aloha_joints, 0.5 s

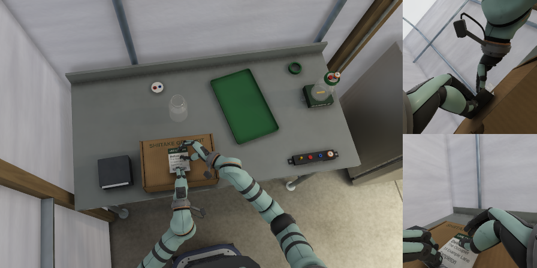R joints 39 12 -22 92 51 -49 56, 579 40 138, 12 81 -57, 96 5 26, 16, tips 13 25 104, 18 53 105, 4 53 105. L joints 20 15 -39 117 -30 -62 73, 512 56 134, 79 -6 -60, -60 6 -80, 0, tips 12 -34 103, 15 -46 105, 4 -46 104. Torso joints 252. Base. Camera 236 82 1283, 33 -11 -94, -22 -98 4
[0.349, 0.266, -0.680, 2.050, -0.519, -1.088, 1.278, 0.00, 0.012, -0.034, 0.103, 0.015, -0.046, 0.105, 0.004, -0.046, 0.104, 0.683, 0.216, -0.392, 1.602, 0.887, -0.855, 0.980, 0.20, 0.013, 0.025, 0.104, 0.018, 0.053, 0.105, 0.004, 0.053, 0.105, 0.252, 0.000, 0.000, 0.000]

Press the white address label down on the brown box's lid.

[0.358, 0.263, -0.673, 2.056, -0.500, -1.096, 1.265, 0.29, 0.013, -0.018, 0.104, 0.017, -0.055, 0.105, 0.004, -0.055, 0.105, 0.683, 0.206, -0.434, 1.539, 0.853, -0.768, 0.952, 0.20, 0.013, 0.025, 0.105, 0.018, 0.054, 0.106, 0.004, 0.054, 0.105, 0.252, 0.000, 0.000, 0.000]
